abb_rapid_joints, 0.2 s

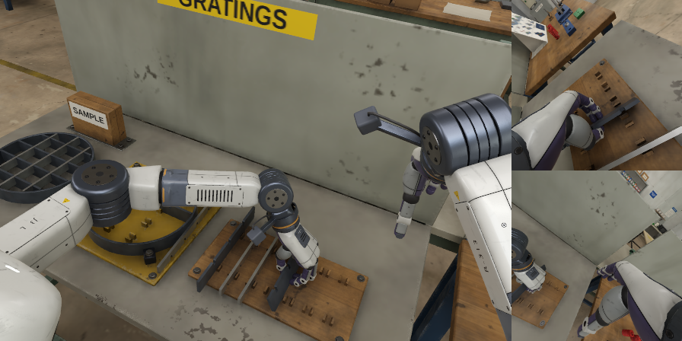R joints 113 52 -71 93 -98 99 -141, 557 -285 336, 0 0 -100, 100 0 0, 96, tips 15 -12 123, 21 106 124, 4 106 125, -13 107 122, -28 104 102. L joints 89 1 -92 60 106 -66 -35, 579 -117 17, -1 19 -98, 0 98 19, 11, tips 16 -37 121, 23 -63 124, 6 -64 123, -10 -40 60, -21 -39 54. Torso joints 596. Camera 56 -243 734, 71 31 -63, 45 -89 7
T_ROB_R: MoveAbsJ [113.4,52.3,-70.9,93.1,-97.9,98.7,-141.3], vmax, fine, tool0;
T_ROB_R: g_MoveTo 96.0;
T_ROB_R: Set_thumb [14.9,-12.0,123.1];
T_ROB_R: Set_index [21.1,105.6,124.2];
T_ROB_R: Set_middle [3.9,106.3,125.3];
T_ROB_R: Set_ring [-12.6,106.7,121.6];
T_ROB_R: Set_little [-28.1,104.4,102.2];
T_ROB_L: MoveAbsJ [89.5,1.2,-92.3,59.6,105.8,-65.8,-34.9], vmax, fine, tool0;
T_ROB_L: g_MoveTo 10.8;
T_ROB_L: Set_thumb [15.7,-37.3,121.2];
T_ROB_L: Set_index [23.0,-62.8,123.9];
T_ROB_L: Set_middle [6.1,-63.5,123.4];
T_ROB_L: Set_ring [-9.7,-40.2,59.8];
T_ROB_L: Set_little [-20.8,-39.3,54.1];
Set_torso [596.0];

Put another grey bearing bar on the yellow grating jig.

T_ROB_R: MoveAbsJ [113.3,52.3,-70.9,93.0,-97.9,98.6,-141.3], vmax, fine, tool0;
T_ROB_L: MoveAbsJ [90.7,-1.8,-93.5,56.5,105.1,-68.6,-34.3], vmax, fine, tool0;
T_ROB_L: g_MoveTo 9.8;
T_ROB_L: Set_thumb [15.1,-37.3,121.5];
T_ROB_L: Set_index [22.9,-61.0,123.5];
T_ROB_L: Set_middle [6.1,-60.2,122.4];
T_ROB_L: Set_ring [-9.7,-40.3,58.4];
T_ROB_L: Set_little [-20.8,-39.9,52.0];
